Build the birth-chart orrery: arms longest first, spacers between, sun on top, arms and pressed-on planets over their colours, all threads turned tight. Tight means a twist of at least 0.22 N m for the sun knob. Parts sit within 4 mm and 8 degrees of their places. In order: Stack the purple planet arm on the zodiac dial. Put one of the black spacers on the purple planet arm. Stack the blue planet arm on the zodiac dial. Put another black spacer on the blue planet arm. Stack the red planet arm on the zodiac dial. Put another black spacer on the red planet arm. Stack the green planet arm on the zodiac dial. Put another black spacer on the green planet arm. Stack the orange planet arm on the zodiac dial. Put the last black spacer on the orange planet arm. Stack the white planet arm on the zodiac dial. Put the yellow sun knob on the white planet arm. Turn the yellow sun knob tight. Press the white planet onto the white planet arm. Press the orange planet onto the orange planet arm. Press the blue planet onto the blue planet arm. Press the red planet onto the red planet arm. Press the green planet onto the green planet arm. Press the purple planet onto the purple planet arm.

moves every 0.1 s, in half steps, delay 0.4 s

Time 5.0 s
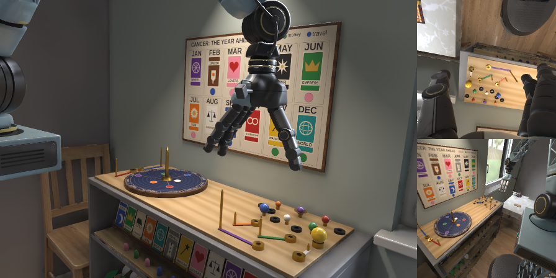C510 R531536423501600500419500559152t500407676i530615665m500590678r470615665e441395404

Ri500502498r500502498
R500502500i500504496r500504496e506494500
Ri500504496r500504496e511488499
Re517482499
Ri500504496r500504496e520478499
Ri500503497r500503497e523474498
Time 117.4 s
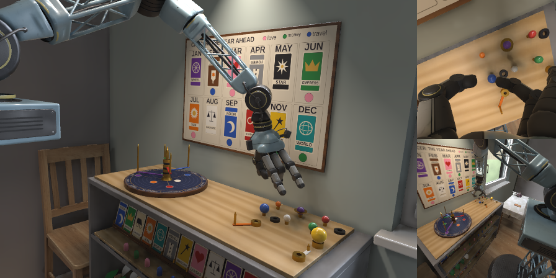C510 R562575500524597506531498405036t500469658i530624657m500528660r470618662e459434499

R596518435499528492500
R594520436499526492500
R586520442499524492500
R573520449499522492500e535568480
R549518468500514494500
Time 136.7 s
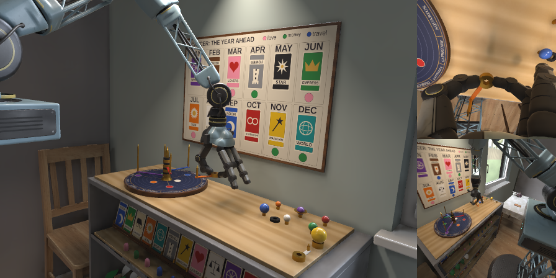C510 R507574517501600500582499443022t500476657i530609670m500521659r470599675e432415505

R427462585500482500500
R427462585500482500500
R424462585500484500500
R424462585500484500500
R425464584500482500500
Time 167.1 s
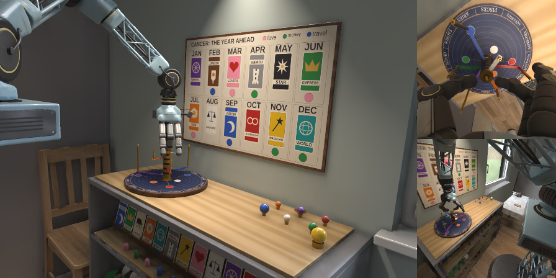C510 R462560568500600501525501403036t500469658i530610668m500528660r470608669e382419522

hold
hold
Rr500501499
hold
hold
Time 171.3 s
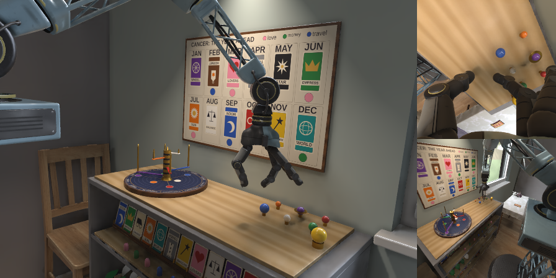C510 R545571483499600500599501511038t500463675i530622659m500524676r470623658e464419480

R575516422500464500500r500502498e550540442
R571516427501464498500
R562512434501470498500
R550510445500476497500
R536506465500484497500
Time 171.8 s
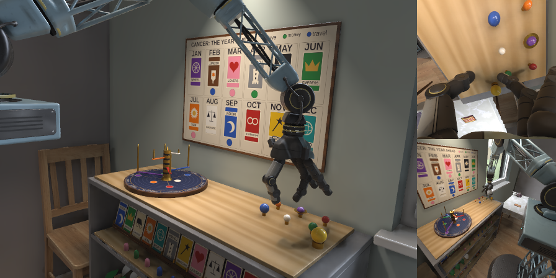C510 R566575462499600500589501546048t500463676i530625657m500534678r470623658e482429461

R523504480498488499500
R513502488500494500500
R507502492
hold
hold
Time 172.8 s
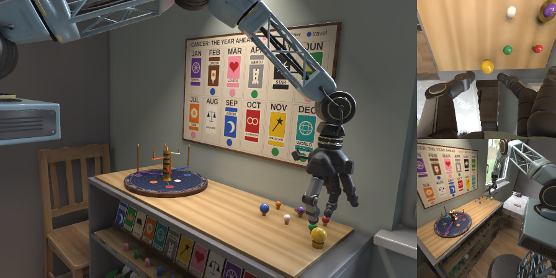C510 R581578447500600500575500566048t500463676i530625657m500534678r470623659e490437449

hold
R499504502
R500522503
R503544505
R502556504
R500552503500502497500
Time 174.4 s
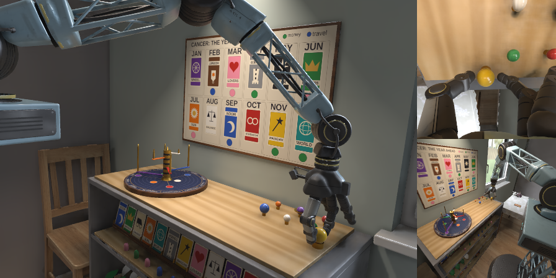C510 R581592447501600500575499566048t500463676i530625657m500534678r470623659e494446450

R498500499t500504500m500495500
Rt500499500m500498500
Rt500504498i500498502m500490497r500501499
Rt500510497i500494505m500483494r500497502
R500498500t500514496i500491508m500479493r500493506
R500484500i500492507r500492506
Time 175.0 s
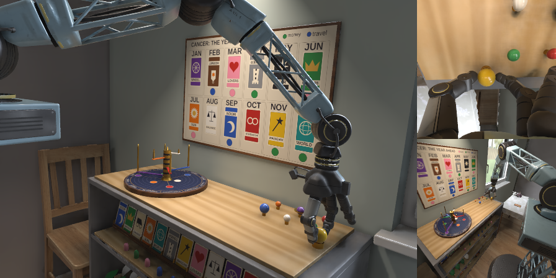C510 R581592447501600500575499566037t500469676i530625657m500529678r470622659e494445450

R500468500t500515496i500492506m500480493r500494504
R500458500i500492506r500495503
R497460500i500494504r500493504
R500468500r500492505
R500478500r500492505
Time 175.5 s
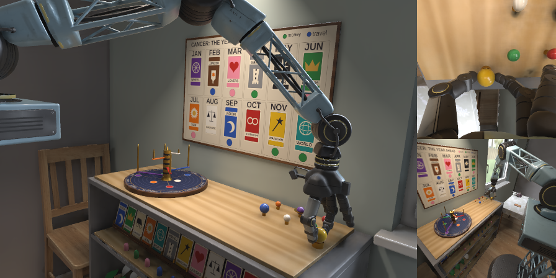C510 R581591447501600500575499566034t500469675i530617663m500526677r470614666e494445450

R500486500i500502499r500493504
R500492500
R500496500
hold
Rr500498501
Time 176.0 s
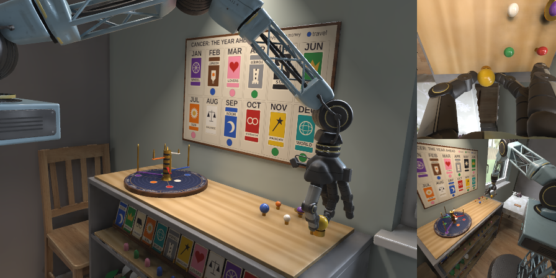C510 R581583447501600500575499566034t500469675i530604673m500527677r470602673e491439449

hold
R497498503500498500500
R483494517500488500500e490488515
R464488535500478500500
R447482555500470500500
R437478564500464500500
R435478566499460502500
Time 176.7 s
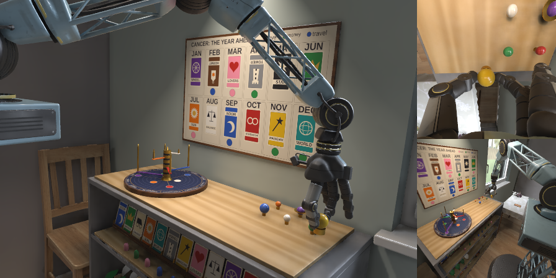C510 R580582448501600500575499567034t500469675i530607671m500527677r470598675e491438450

R434478567499460502500
R434480567499460502500
R434480567500460500500
R434478567500460500500
R434478567500460503500
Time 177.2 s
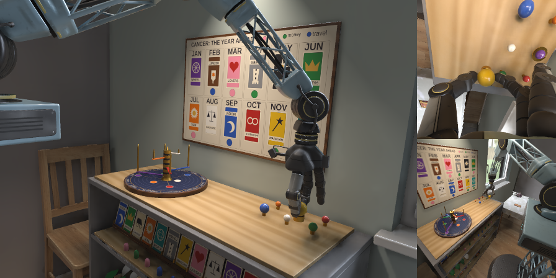C510 R566578462501600500552500586034t500469675i530607671m500527677r470598675e482426456

R434480567500460503500
R436480566500462500500
R434480567500462500500e462468526
R434478567500460500500e462470526
R436478569499460502500
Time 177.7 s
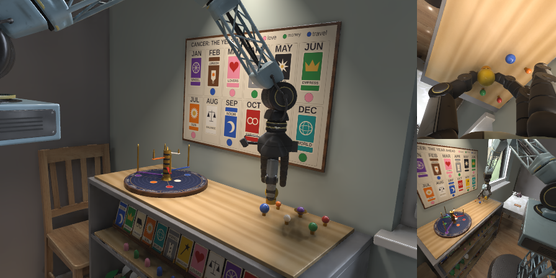C510 R549573479500600500518500598034t500469675i530607671m500527677r470598675e473416461

R435478566499460502500
R434478567502462501500
R434480567502460501500
R435480566500460500500
R436480569500460500500
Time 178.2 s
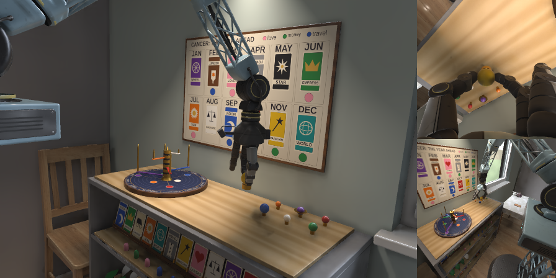C510 R533568496501600500483500599034t500469675i530607671m500527677r470598675e464408467

R434478567499462502500
R433480566499462502500
R435478566500460500500
R434480567502460501500e467486519
R435480566502460501500
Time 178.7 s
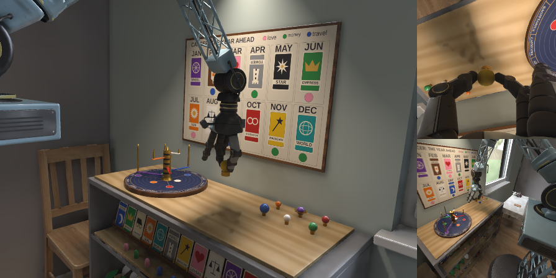C510 R518563512501600500453500588034t500469675i530607671m500527677r470598675e457403470

R434480567500460500500
R435478566500460500500
R434478567499462502500
R436480569500462503500
R436480569500460500500
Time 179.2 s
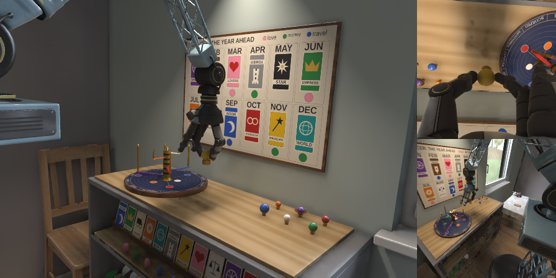C510 R499558530501600500423500564034t500469675i530607671m500527677r470598675e447399476

R435480566500460500500
R434478567500460500500
R436480566502462501500
R435480566502462501500
R442482558500464500500
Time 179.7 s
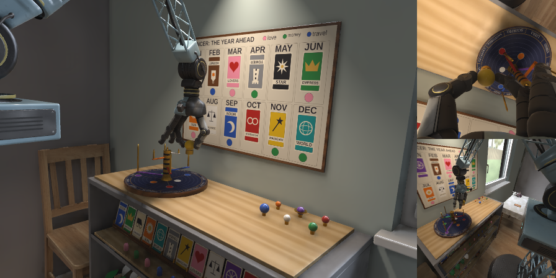C510 R482552547501600500406501533034t500469675i530607671m500527677r470598675e441398481

R450484552500468500500
R465488538500478500500
R478492523502488501500
R488496511502494501500
R493498505500496500500
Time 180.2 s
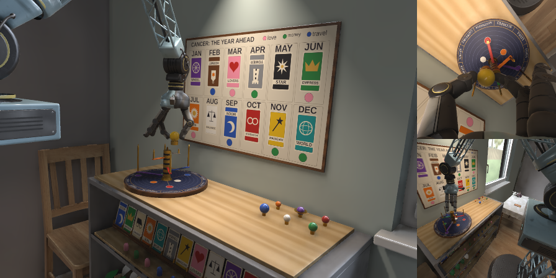C510 R468548562500600500400500503034t500469675i530607671m500527677r470598675e437398484

hold
R499498502
hold
hold
hold
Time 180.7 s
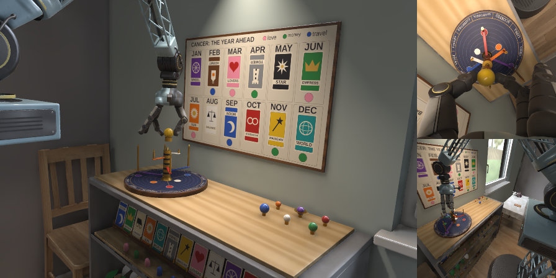C510 R462546568500600500400500491034t500469675i530607671m500527677r470598675e436399486

R497518497e498506509
R497534495e500512516
R495536496
R498524499
R498514499
R501510498
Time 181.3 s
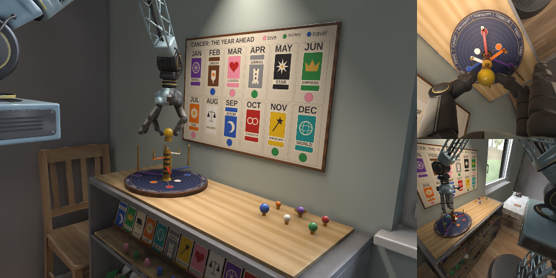C510 R462547568500600500400500491034t500469675i530607671m500527677r470598675e435399487

hold
hold
hold
hold
R500502500m500481494r500499500
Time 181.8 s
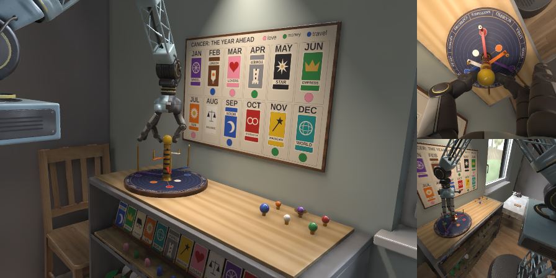C510 R461554568500600500400500491034t500469675i530607671m500527677r470598675e436402490

R500508500
R500508500
R500506500500506500500r500498501
R500506500500542500500
R500506500500582500500
R497506500500606500500
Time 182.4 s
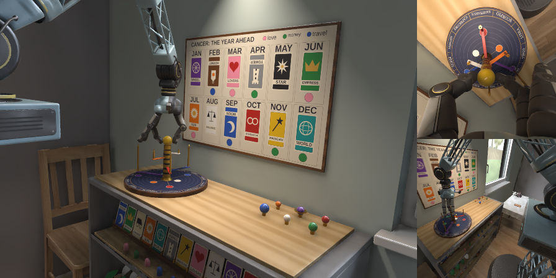C510 R461555568500600500400500491034t500470675i530607671m500527678r470597676e437403490

R498506499500610500500
R500506500500610500500
R500504500500610500500e447502531
R500504500500612500500
R500504500498612499500
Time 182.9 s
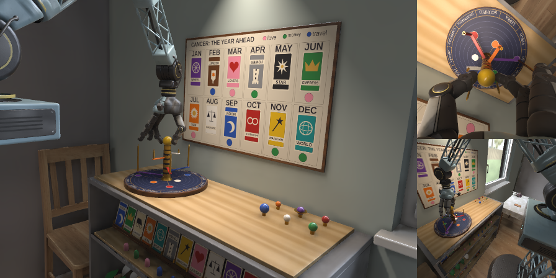C510 R461555568500600500407500537034t500470675i530607671m500527678r470595676e431402493

R500504500498610499500
R501504498500610500500
R500504497501610498500
R500504497500610500500
R500504497500610500500
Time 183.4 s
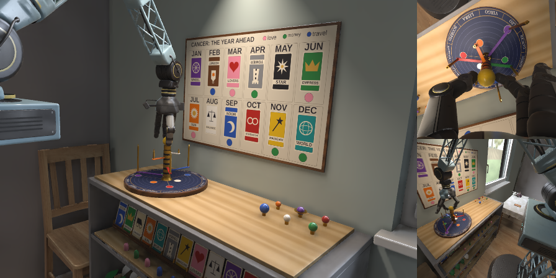C510 R461555568500600500487500599034t500470675i530607671m500527678r470595677e416402501

R501504498500610500500e446518532
R501504498500608500500
R498504499498606499500
R500504497500606500500
R500504497500606500500
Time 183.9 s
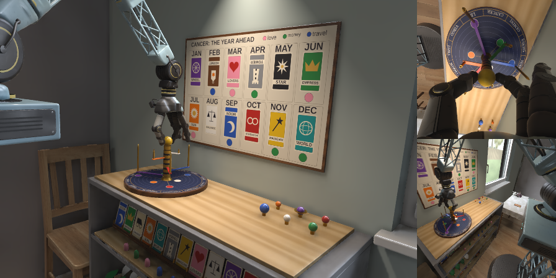C510 R461555568500600501574499567034t500470675i530607671m500528678r470595677e405404507

R500504497500606500500
R500504497500604500500
R500504497500604500500e452530528
R500502497500602500500
R498502499500600500500
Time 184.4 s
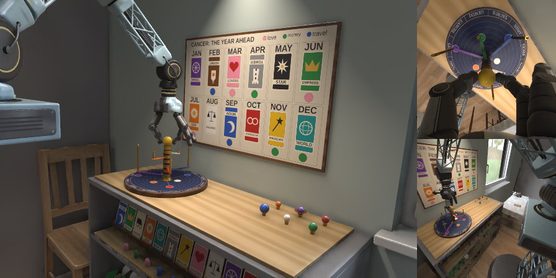C510 R461555568500600501600500490034t500470675i530607671m500528678r470595677e395408513

R498502499500600500500
R498502499500600500500
R498502499500598500500e460536521
R498502499500596500500
R498502499500596500500
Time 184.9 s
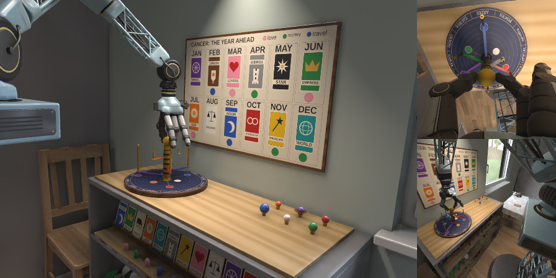C510 R461555568501600501554500416034t500470675i530607671m500528678r470595677e384415519

R498502499502594501500e467534519
R498502499502568501500
R498502499500532500500
hold
hold
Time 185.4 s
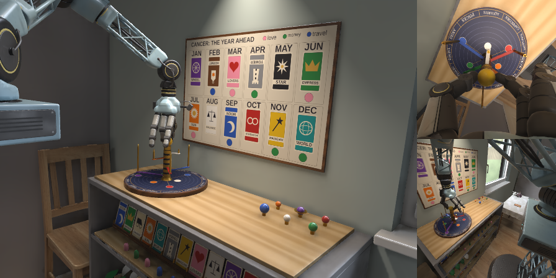C510 R461555568501600500471500404034t500470675i530607671m500528678r470595677e375423524

Rt500511496m500482495
R500502500500500500500t500505498i500501500m500492498
Rt500499500m500500501
R499502502500492500500m500501500
R499502502500460500500i500500501
R500502500500426500500t500499500m500501499
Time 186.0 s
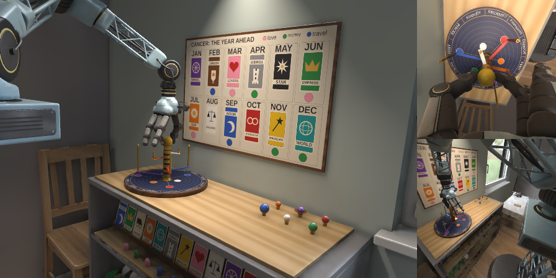C510 R461555568500600500443500418035t500470675i530607671m500528678r470595677e372426525

R501500498500408500500t500498500m500502500
R501498498500404500500t500496500i500499500m500503500e531468482
R500498500500404500500t500497500
R498500499500402500500i500506496r500508496
R501500498500400500500i500515489m500501500r500517491
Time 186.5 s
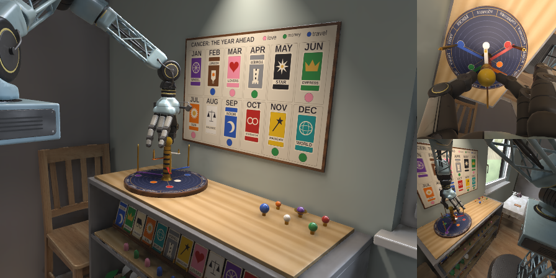C510 R461556568500600500482500402039t500468675i530607671m500530678r470595677e376422523

R501500498500400500500i500514491m500501500r500518489
R499498502500400500500i500515488r500515490e537474479
R500498500500400500500i500511491r500512491
R500498500500400500500i500509493r500511491
R501500498499400502500
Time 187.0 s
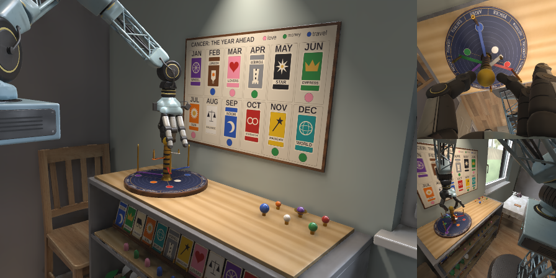C510 R461556568500600500557500418044t500465675i530610669m500533678r470606671e384415519

R500500500499398502500i500502498
R498500499500396500500r500502498e541482477
R498500499500396500500i500502498
R500500497500396500500
R501500498500396500500
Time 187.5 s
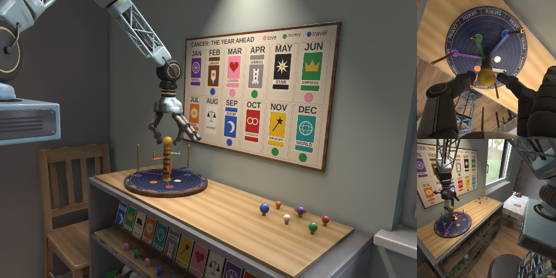C510 R461556568500600500600500503045t500465676i530623658m500533678r470623658e397408512

R503498500500392500500
R500498500499392502500
R500500500499392502500e546492477
R500500500499392502500
R500500500500390500500
